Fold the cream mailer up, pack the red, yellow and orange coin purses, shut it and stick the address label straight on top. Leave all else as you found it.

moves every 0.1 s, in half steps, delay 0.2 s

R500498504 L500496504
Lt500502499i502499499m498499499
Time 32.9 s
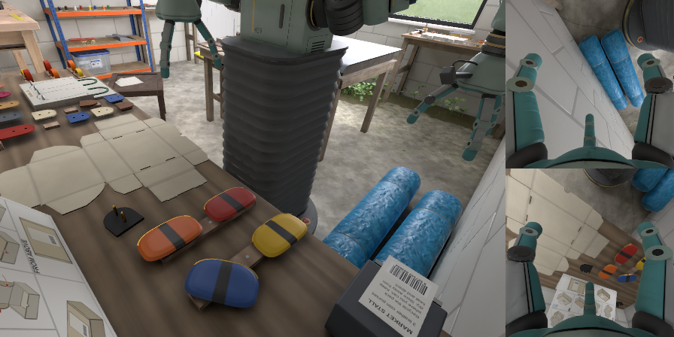C536 R460548416500600500568500427142t500418647i571541647m429541647e423495476 L603561367500600500432500573142t500582647i571459647m429459647e641484424

Lt500510495i509495495m491495495
L500498502t500519488i517490489m483490489
Lt500523483i521488484m479488484
Lt500519485i517490486m483490486
Lt500510491
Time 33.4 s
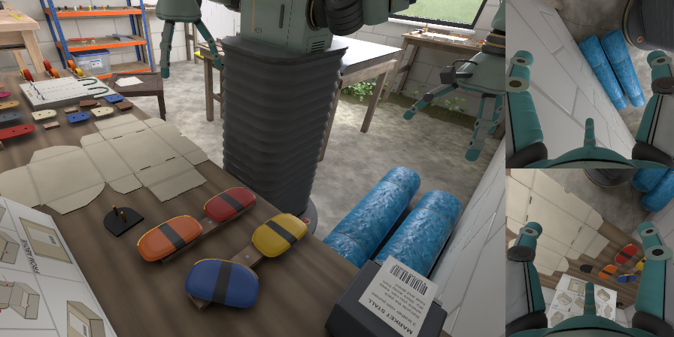C536 R460548416500600500568500427142t500418647i571541647m429541647e423495476 L603561367500600500432500573142t500603633i589449635m411449635e641484424

Lt500503497
Lt500500499
hold
Rt500498499i502501499m498501499
Rt500490495i509505495m491505495
Rt500481488i518510489m482510489
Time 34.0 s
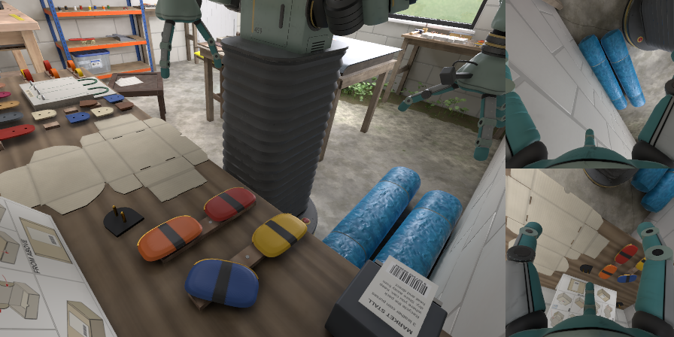C536 R460548416500600500568500427142t500418646i571541647m429541647e423495476 L603561367500600500432500573142t500609627i596445629m404445629e641484424

Rt500476482i521512484m479512484
Rt500482485i517510486m483510486
hold
hold
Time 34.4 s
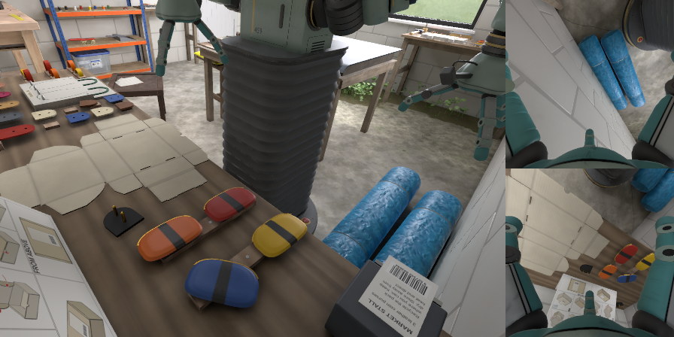C536 R460548416500600500568500427142t500394630i591552633m409552633e423495476 L603561367500600500432500573142t500609627i596445629m404445629e641484424

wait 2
R500502502 L500502504
R500514502e502518498 L500514504e500518496
R500532504e502534498 L500530504e500536496
R500550504e502552498 L500548502e500552494
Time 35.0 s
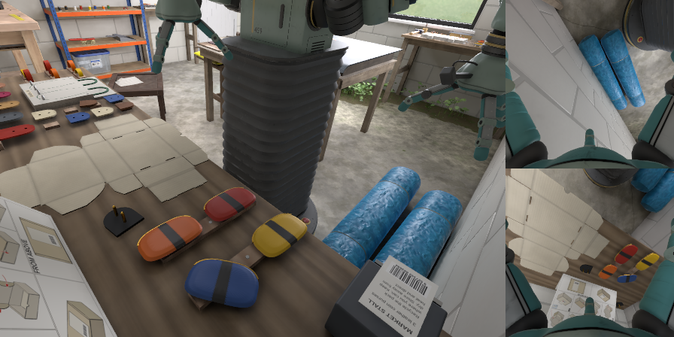C536 R460548416500600500568500427142t500391627i595555629m405555629e423495476 L603562367500600500432500573142t500609627i596445629m404445629e641485424

R500556504e502558498 L500556502e500556494
R500554502e502556496 L500556502e498554494
R500550502e502554498 L500550504e498554494
R500548504e502552498 L500548504e500552496
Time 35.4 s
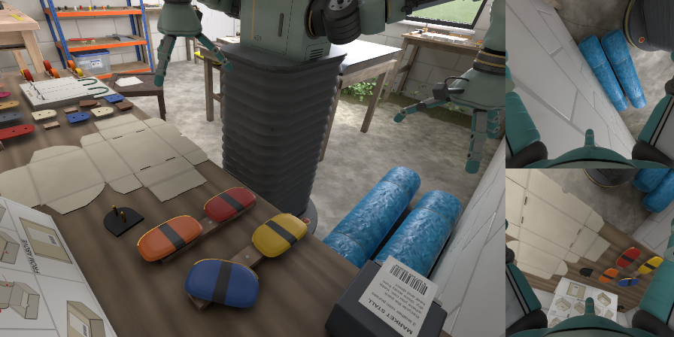C536 R460557416500600500568500427142t500391627i595555629m405555629e422505476 L603571367500600500432500573142t500609627i596445629m404445629e641494424

R500546504e502550498 L500544504e500550496
R500542504e502546498 L500542504e498548496
R500536502e504542498 L498536502e498546496
R500526502e506532498 L500526502e498538498
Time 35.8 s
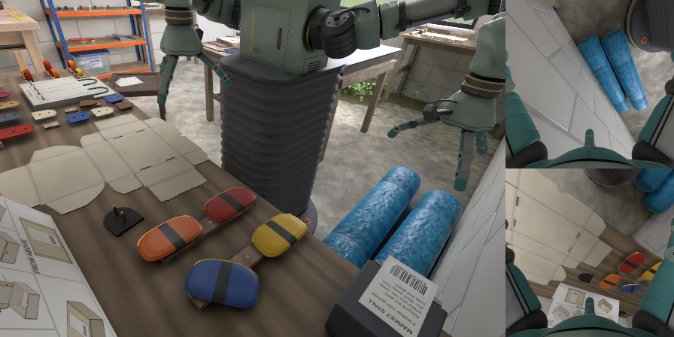C536 R460567416500600500568500427142t500391627i595555629m405555629e422514476 L603580367500600500432500573142t500609627i596445629m404445629e641503424

L500510502
R500500504
hold
hold
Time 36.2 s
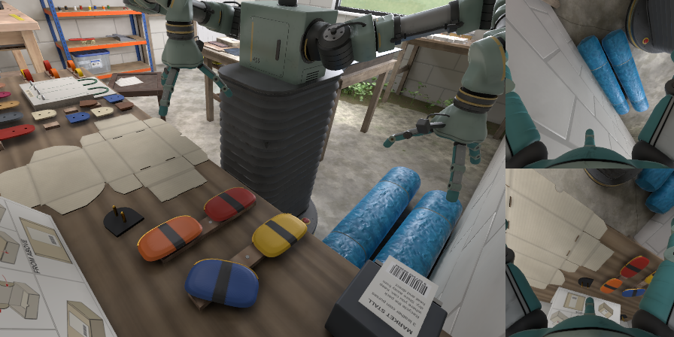C536 R460571416500600500568500427142t500391627i595555629m405555629e423518476 L603584367500600500432500573142t500609627i596445629m404445629e641507424

hold
hold
B492496500
B479489501
